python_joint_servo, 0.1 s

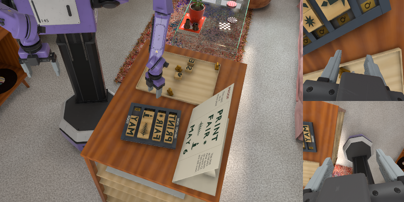R joints 133 10 60 83 107 96 -152, 489 -1 412, 0 0 -100, 0 -100 0, 94. L joints 142 48 -18 116 -65 -26 -24, 348 440 84, 1 0 -100, -81 -59 -1, 51. Torso joints 794. Base. Camera 1226 340 1156, -61 6 -79, 8 100 1
right.servo_j([2.329, 0.168, 1.048, 1.442, 1.865, 1.673, -2.652])
right.gripper.move(0.094)
left.servo_j([2.473, 0.845, -0.309, 2.032, -1.135, -0.456, -0.418])
left.gripper.move(0.051)
torso.move(0.794)
base.move(0.000, 0.000, 0.000)

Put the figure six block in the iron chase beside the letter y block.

right.servo_j([2.328, 0.168, 1.048, 1.444, 1.864, 1.670, -2.650])
left.servo_j([2.731, 0.963, -0.641, 2.063, -1.193, -0.449, -0.906])
